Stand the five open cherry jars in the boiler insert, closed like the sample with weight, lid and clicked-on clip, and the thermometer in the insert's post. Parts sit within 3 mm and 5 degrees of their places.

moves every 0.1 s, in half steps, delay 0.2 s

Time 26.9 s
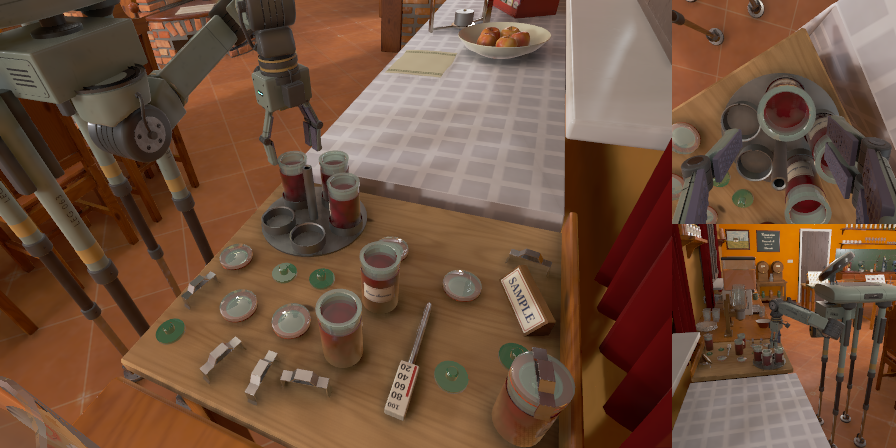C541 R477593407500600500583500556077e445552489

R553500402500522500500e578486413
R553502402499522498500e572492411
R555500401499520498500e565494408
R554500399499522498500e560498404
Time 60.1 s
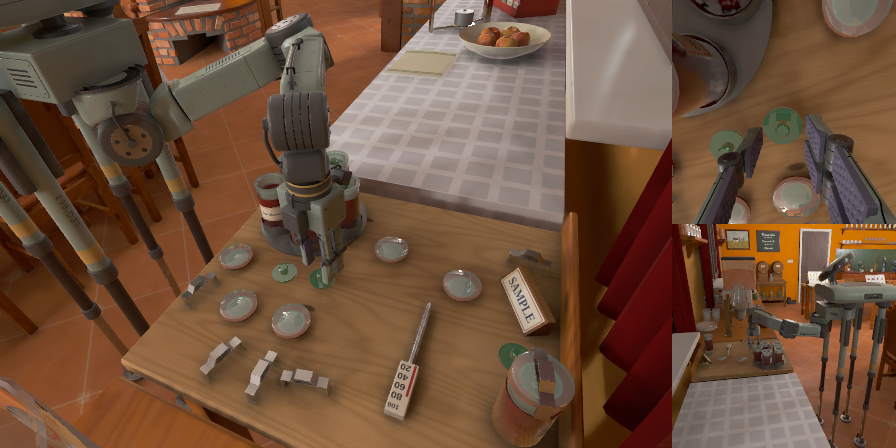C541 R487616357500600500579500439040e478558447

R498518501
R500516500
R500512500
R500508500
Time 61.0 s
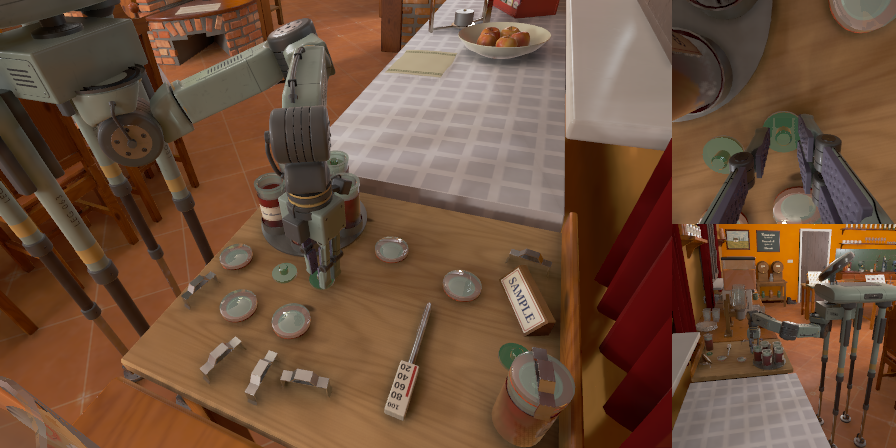C541 R486621358500600500579500439026e478561448

hold
hold
hold
R500498500
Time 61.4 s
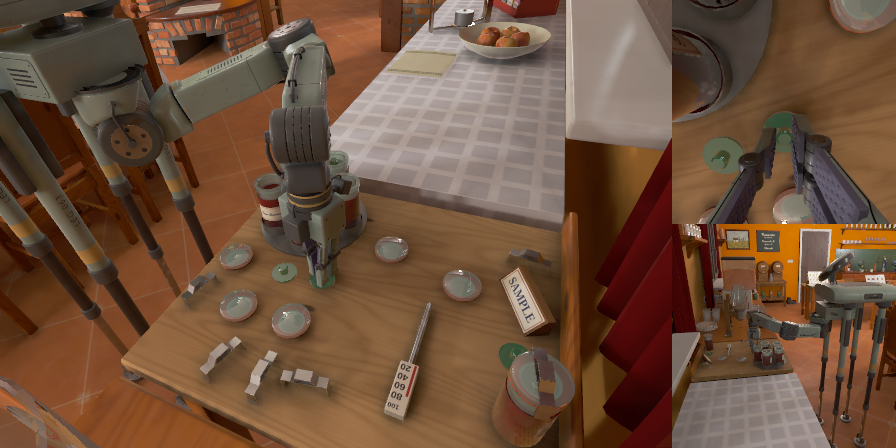C541 R487621358500600500579500439014e478561448

R500486500
R500470500e494480499
R500444500e492470499
R500422500e488460496
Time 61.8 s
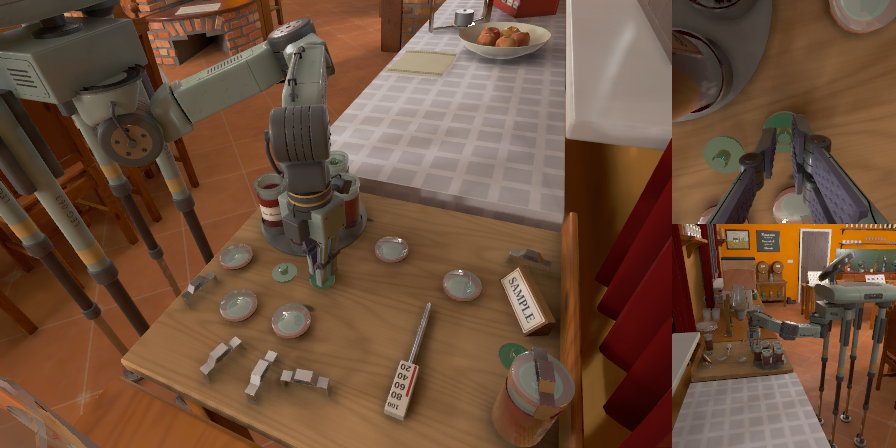C541 R486619357500600500579500439014e478559448

R499406506
R496404515
R490406539e474462526
R486414561e466464546
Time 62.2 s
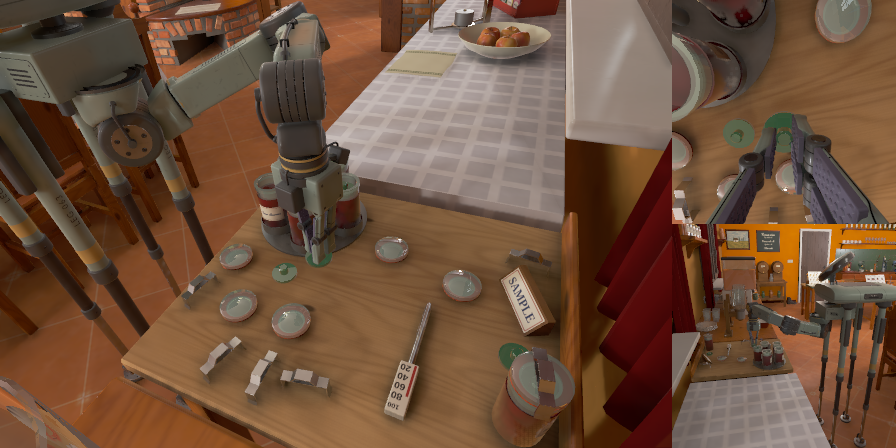C541 R486601358500600500579500439014e475551448

R480426580e460476565
R477446592e458492576
R476470602e454506584
R474488606e450518589
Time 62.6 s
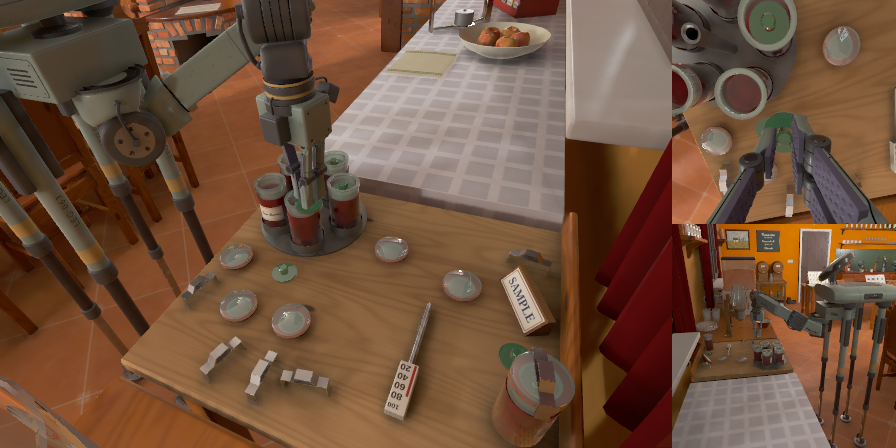C541 R483584372501600499579499439014e466546461

R472500607e447528588
R474508609e439530587
R476524605e419518586
R477540597e415522581
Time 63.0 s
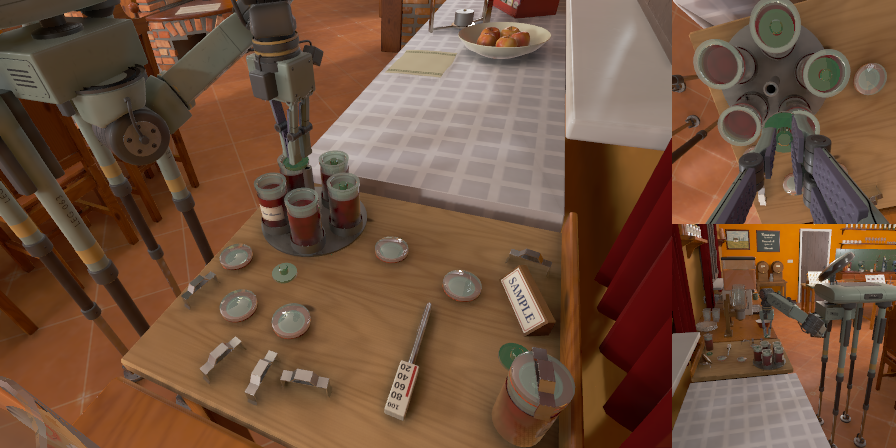C541 R477581395501600499579499439014e454551480

R483540570e431514558
R488532545e443498537
R493518522e465490517
hold
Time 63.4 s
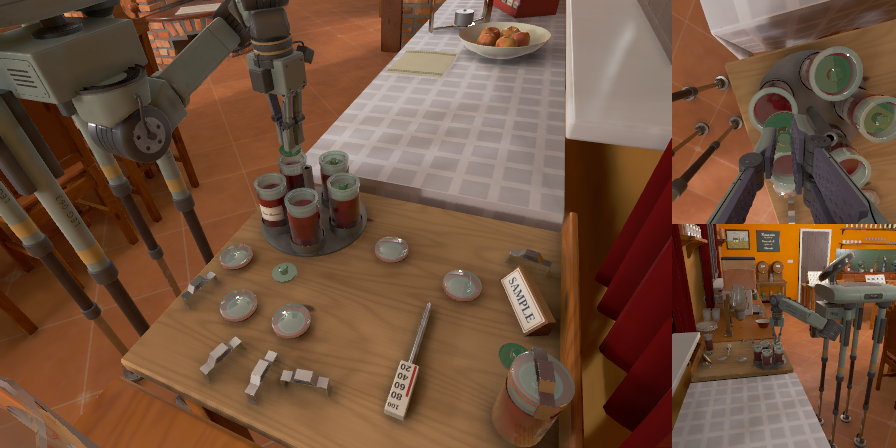C541 R473589412500600499579500439014e439553494

hold
hold
R500512500
R500522500
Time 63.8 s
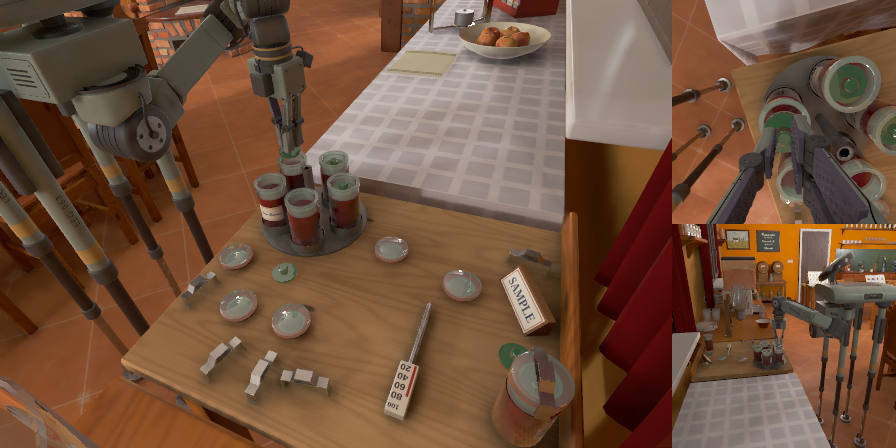C541 R472590414500600500579500439014e437553494

R500524500
R500520500
R500514500
R500510500
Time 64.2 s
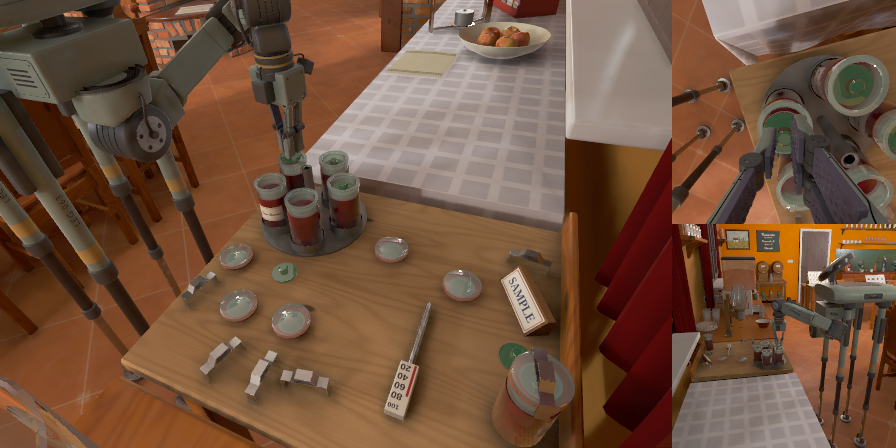C541 R472594414500600500579500439014e438555495

R500506500
R500506500500500500510
R500502500500500500507
hold
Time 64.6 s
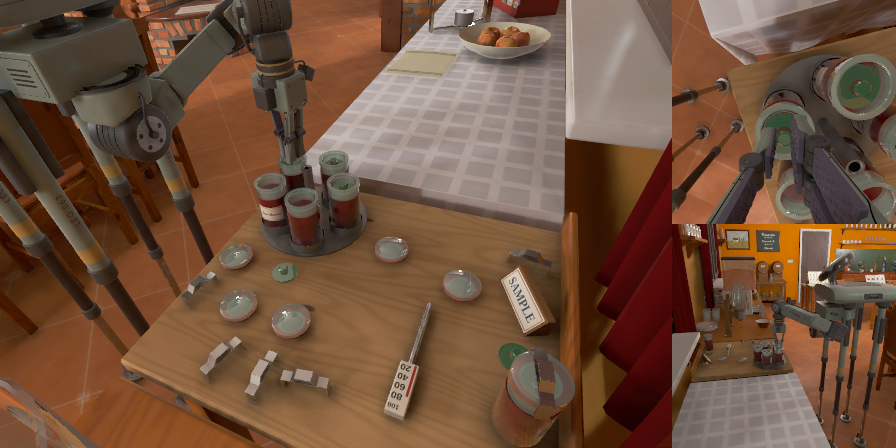C541 R472596414500600500579500439014e438556495

hold
hold
R502488499
R501474494500500500519e500480493
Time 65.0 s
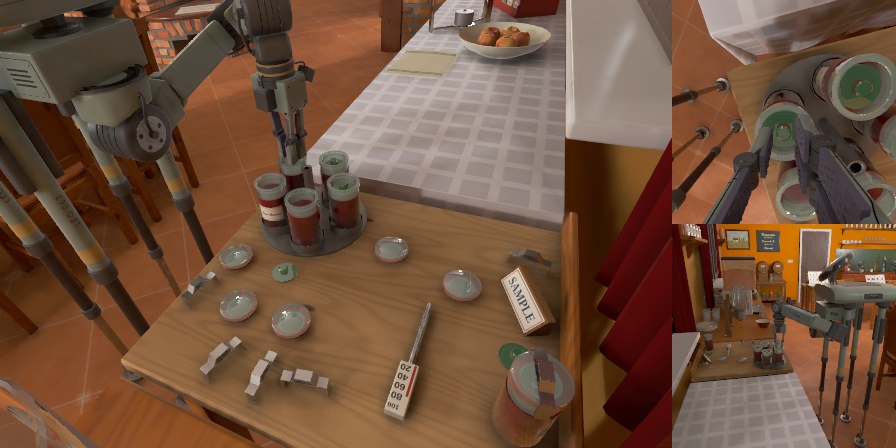C541 R472597414500600500579500439021e438556495

R498460477
R498454455
R497466426e544452447
R495484406e552450432
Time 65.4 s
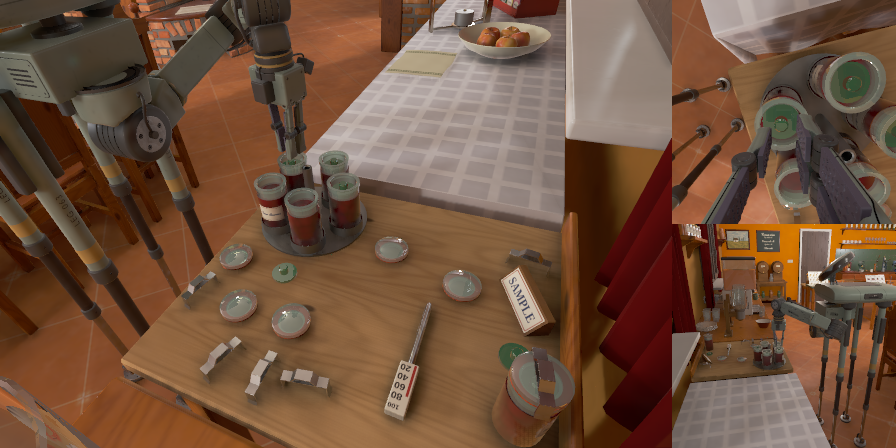C541 R472590411500600500579500439030e441550491

R494496394e571472421
R495500389e583490413
R495504391e582504408
R495508391e578510402
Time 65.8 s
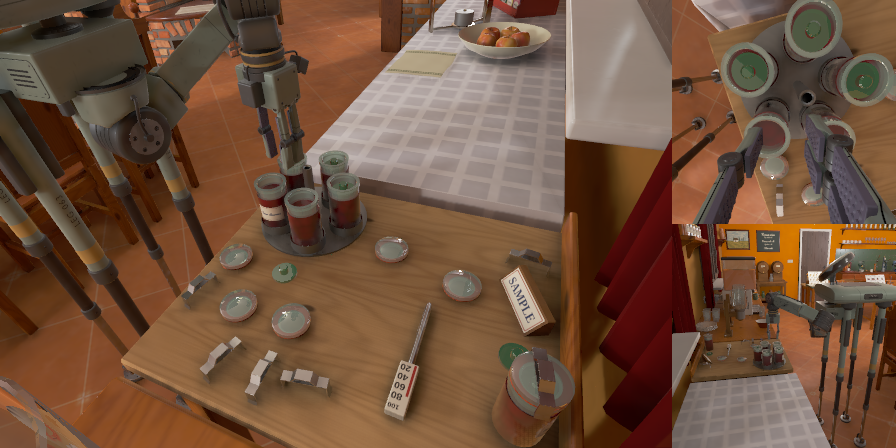C541 R471587390500600500579500439040e455543474

R494528401e563514412
R496550415e560536422
R499572442e548550450
R499590467e532548475
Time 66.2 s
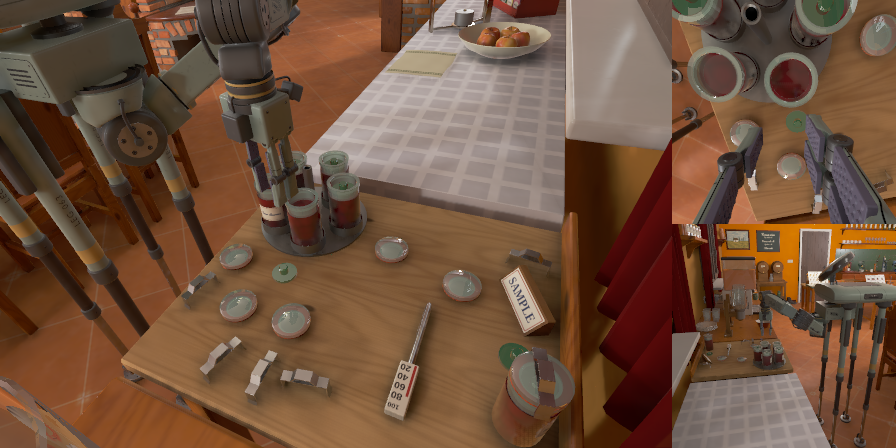C541 R470591368500600501579501439040e470547455

R499592488e518542497
R499586498e513540505
R500562500e508528504
R500536500
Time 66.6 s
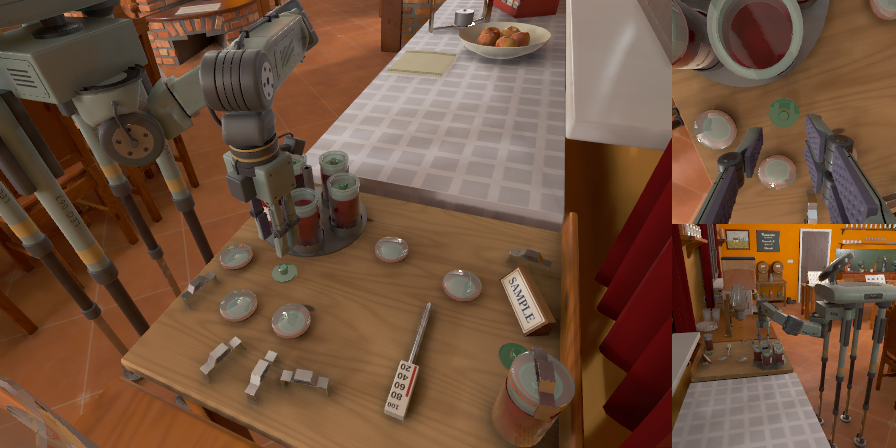C541 R470609362500600500579500439040e475556451

R500516500
hold
hold
hold
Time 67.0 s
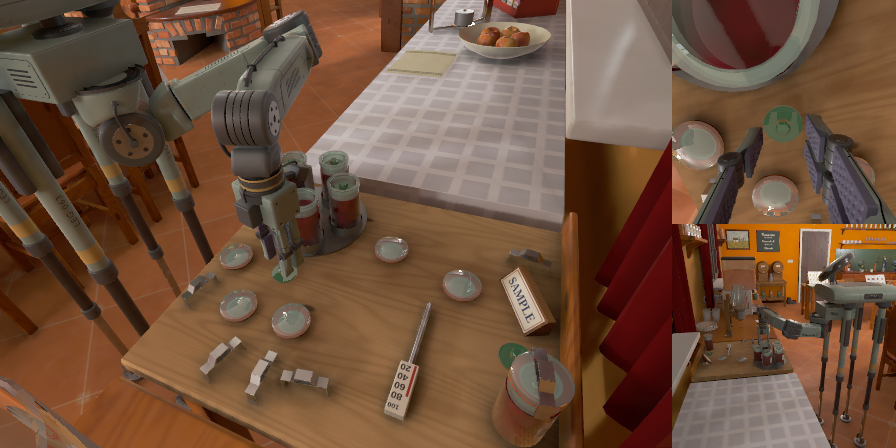C541 R470616362500600500579500439040e476558452

hold
R498508501500500500486
R498516501
R498520501
R500516500
